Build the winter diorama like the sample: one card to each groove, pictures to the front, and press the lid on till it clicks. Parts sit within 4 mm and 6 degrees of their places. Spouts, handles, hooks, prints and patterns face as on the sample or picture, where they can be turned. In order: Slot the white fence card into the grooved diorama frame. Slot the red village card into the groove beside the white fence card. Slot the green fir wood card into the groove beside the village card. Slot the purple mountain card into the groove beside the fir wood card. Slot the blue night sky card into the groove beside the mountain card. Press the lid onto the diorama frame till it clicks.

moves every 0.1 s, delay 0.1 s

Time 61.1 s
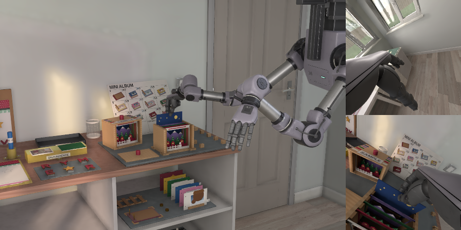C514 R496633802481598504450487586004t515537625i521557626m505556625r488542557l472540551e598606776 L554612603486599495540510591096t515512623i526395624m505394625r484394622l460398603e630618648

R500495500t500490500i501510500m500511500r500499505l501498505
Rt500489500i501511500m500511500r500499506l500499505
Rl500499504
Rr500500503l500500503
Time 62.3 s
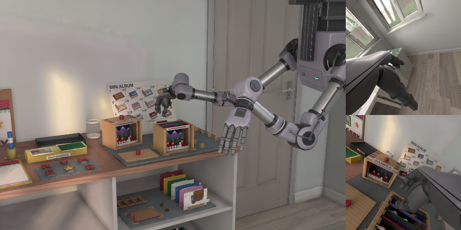C514 R479631786481598503447487584035t515522625i523572625m505572625r489540566l473538559e581605763 L542612589486599494537510592096t515512623i526395624m505394625r484394622l460398603e618618636

B558529515
B555527515
B549524513
B541520511
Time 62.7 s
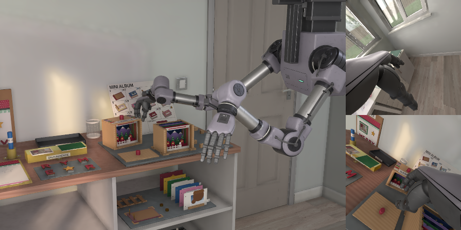C514 R455631763481598502444487582035t515522625i523572625m505572625r489540566l473538559e559605744 L527611568486599494533510594096t515512623i526395624m505394625r484394622l460398603e600618619

B532516508
B520510505
hold
hold
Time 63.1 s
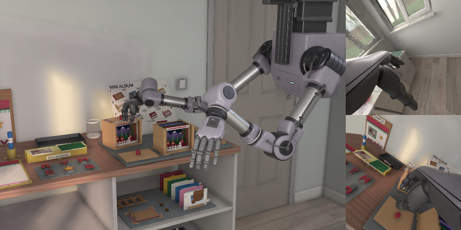C514 R446631753481598502442487581035t515522625i523572625m505572625r489540566l473538559e550605736 L521611559487599494532510594096t515512623i526395624m505394625r484394622l460398603e593618611

hold
hold
hold
hold
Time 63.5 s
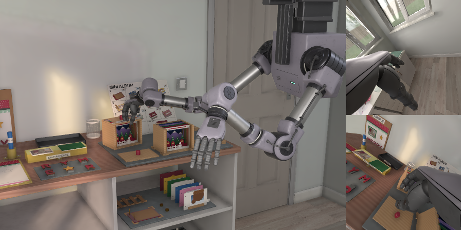C514 R447631754481598502442487581035t515522625i523572625m505572625r489540566l473538559e550605736 L521612560487599494532510594096t515512623i526395624m505394625r484394622l460398603e594618612

R504502506499501501500
R509505512498503503500
R517511521496505505500
R520517525494507506500
R519528525495506505500
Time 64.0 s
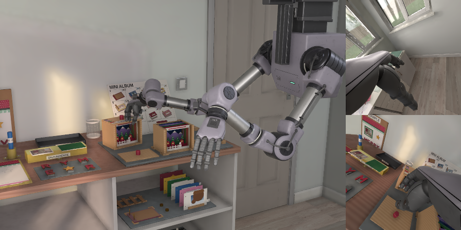C514 R451634759476597499447488584035t515522625i523572625m505572625r489540566l473538559e556613742 L521611560487599494532510594096t515512623i526395624m505394625r484394622l460398603e594618612

R515537520496504504500
R509544512498502502500
R503547505
R500544500
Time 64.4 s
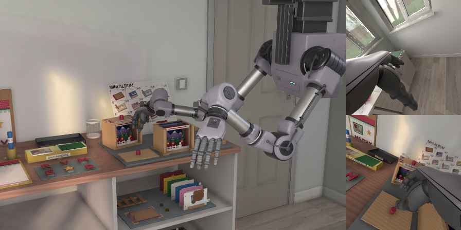C514 R456650767471596496452489587035t515522625i523572625m505572625r489540566l473538559e563619747 L521612560487599494532510594096t515512623i526395624m505394625r484394622l460398603e594618612

R500540499
R501530500
R500520500
R499509500
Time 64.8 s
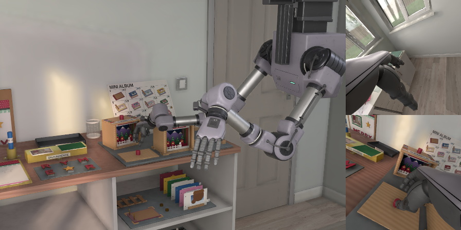C514 R456665767471596496453489587035t515522625i523572625m505572625r489540566l473538559e564619746 L521612560487599494532510594096t515512623i526395624m505394625r484394622l460398603e594618612

hold
R500500500
hold
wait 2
R501505500t500503500i500498500m500498500
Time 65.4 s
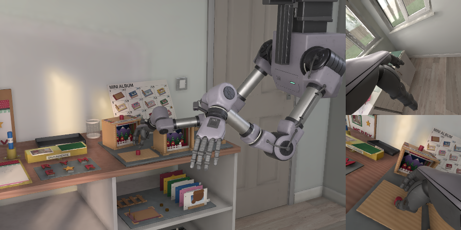C514 R456666766471596496452489587035t515522625i523572625m505572625r489540566l473538559e564619746 L521612560487599494532510594096t515512623i526395624m505394625r484394622l460398603e594618612

R501511500t500506500i500495500m500495500
R501516499t500506500i500495500m500495500
R500515499t500506500i499495500m500495500
R500514500t500505500i499495500m500495500
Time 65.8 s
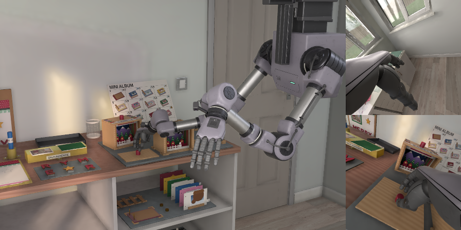C514 R456672766471596496452489587023t515528625i522566625m505566625r489540566l473538559e563619746 L521612560487599494532510594096t515512623i526395624m505394625r484394622l460398603e594618612

R500511500t500505500i499495500m500495500
R500506500t500501500i499494500m500494500
Rt500502499i500498499m500499499
Rt501513496i500495498m500495497r500500499l500500499
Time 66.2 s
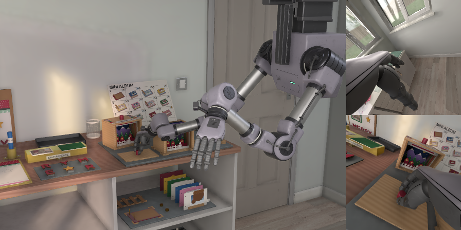C514 R456674767471596496453489587017t515530625i522562626m505562626r489540566l473538559e563619746 L521612560487599494532510594096t515512623i526395624m505394625r484394622l460398603e594618612

R501502499t502524491i499490496m500491495r500500497l500500497
Rt503529488i499486495m500487494
R500499500t503527489r500500497l500500498
R500491500r500500497l500500498
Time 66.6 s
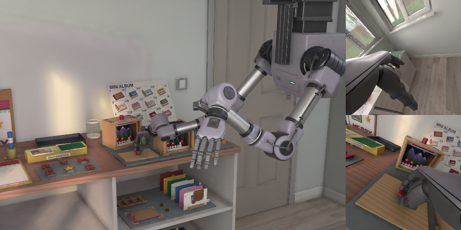C514 R456675766471596496452489587014t515533624i522562625m505562625r489540563l473538556e563619746 L521612560487599494532510594096t515512623i526395624m505394625r484394622l460398603e594618612

R499481500l500500498
R498468500r500500497l500500498
R498459500
R498454500r500501497l500501498
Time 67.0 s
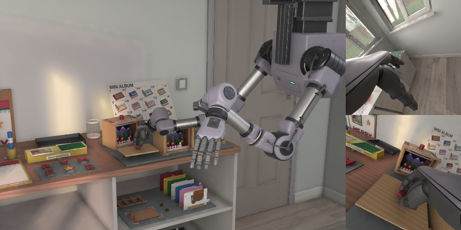C514 R456663766471596496453489587014t515533624i522562625m505562625r489540559l473538554e564619746 L521612560487599494532510594096t515512623i526395624m505394625r484394622l460398603e594618612

R498454499
R498453499
R500455500i499486495r500501499l500501498
R508460505
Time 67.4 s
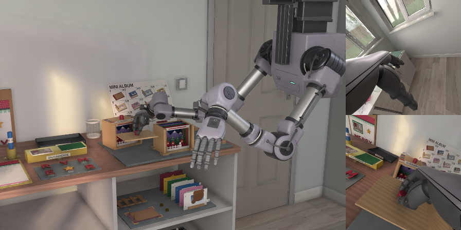C514 R455644766471596496452489587014t515533624i522562625m505562625r488541557l473539552e562618747 L521611560487599494532510594096t515512623i526395624m505394625r484394622l460398603e594618612

R519468512
R533482521r500501499l500501499
R543492526
R548499529500499499500
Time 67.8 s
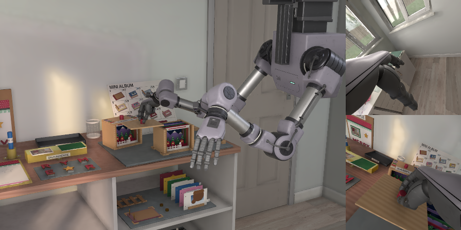C514 R468634773471596496452489587014t515533624i522562625m505562625r488543556l472540550e570623755 L521611560487599494532510594096t515512623i526395624m505394625r484394622l460398603e594618612

R548501529
R547500529500499500500
R548501530
R546501529500499500500
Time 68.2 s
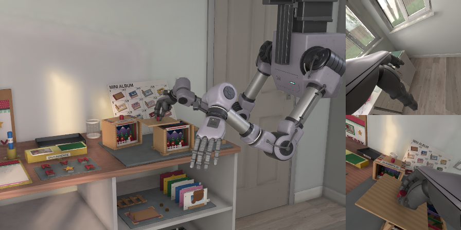C514 R487635785471596496451489587014t515533624i522562625m505562625r488543556l472540550e588627775 L521612560487599494532510594096t515512623i526395624m505394625r484394622l460398603e594618612

R541502526
R529505518500499499500
R517508510
R507506504
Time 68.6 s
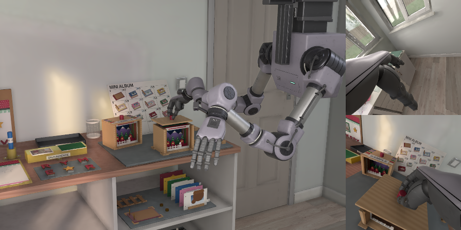C514 R501637793471596495450489586014t515533624i522562625m505562625r488543556l472540550e602621795 L521612560487599494532510594096t515512623i526395624m505394625r484394622l460398603e594618612

hold
R500501501
hold
hold
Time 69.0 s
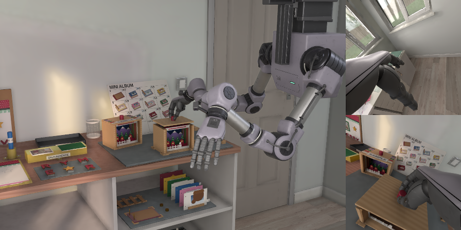C514 R501637793471596495450489586014t515533624i522562625m505562625r488543556l472540550e603620796 L521612560487599494532510594096t515512623i526395624m505394625r484394622l460398603e594618612

hold
R501503499500501500500
R501506497500502499500
R501507497
R500505499
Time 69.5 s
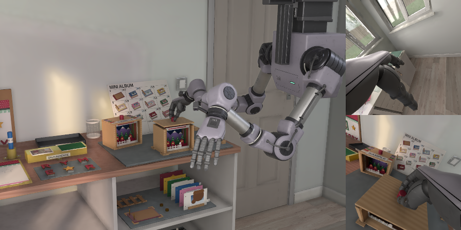C514 R502639793472596496451490587014t515533624i522562625m505562625r488543556l472540550e603622793 L521612560487599494532510594096t515512623i526395624m505394625r484394622l460398603e594618612

R500503501
hold
hold
hold
